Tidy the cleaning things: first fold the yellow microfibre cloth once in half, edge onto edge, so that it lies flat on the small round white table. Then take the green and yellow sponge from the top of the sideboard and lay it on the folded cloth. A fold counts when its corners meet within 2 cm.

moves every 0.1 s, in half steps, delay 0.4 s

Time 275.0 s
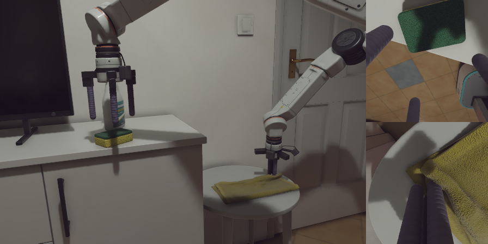C512 R591623529505599515545511411008e654487508 L446534433500600500566500575110e531447387

R511482503
R510478501500500500503
R506466499
R503454496
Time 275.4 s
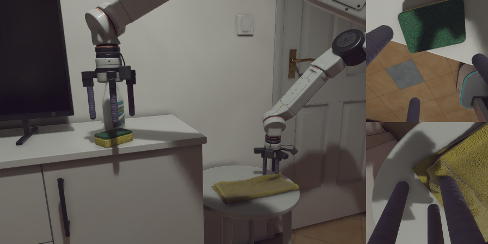C512 R591622531505599516545512411044e655487508 L446534433500600500566500575110e531447387

R501450493
R500452491
R499460494e499474494
R499474494
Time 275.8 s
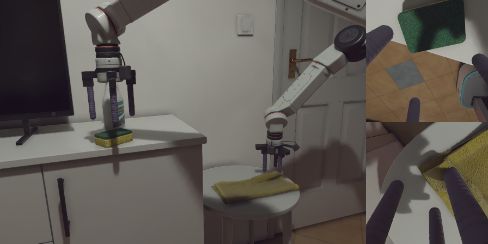C512 R593617531505599516545512411058e657483509 L446534433500600500566500575110e531447387

R500486496
hold
hold
hold
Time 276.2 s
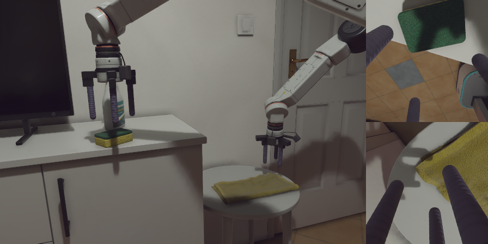C512 R592607530505599516545512411058e659475509 L446534433500600500566500575110e531447387

R508502489504502503500
R513506479508502507497
R515510473513504511500
R517514472517506514500e491488491
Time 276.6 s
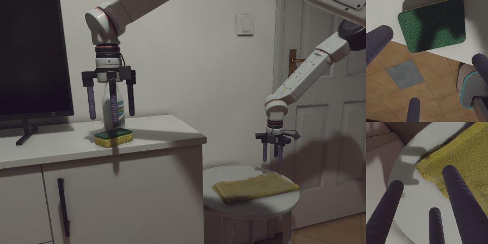C512 R592606529505599515545512411058e659473508 L446534433500600500566500575110e531447387

R517518472519506514500e494500497
R517520472519506514500e488506495
R515524473518506515500e483510494
R513532474514504513500e478522494
